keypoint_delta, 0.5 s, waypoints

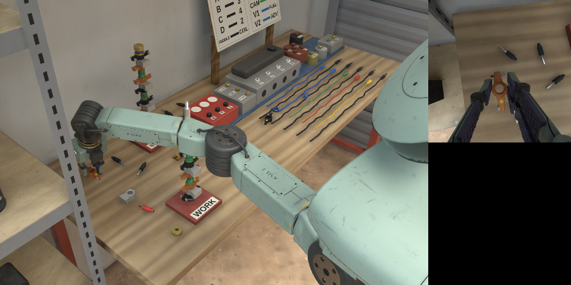R -363 846 982, -21 93 31, 78 -4 63, 27. Base. Camera 1674, 0 61 79, 100 0 0

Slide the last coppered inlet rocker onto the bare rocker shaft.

R568318518499502447453503469 B500500500
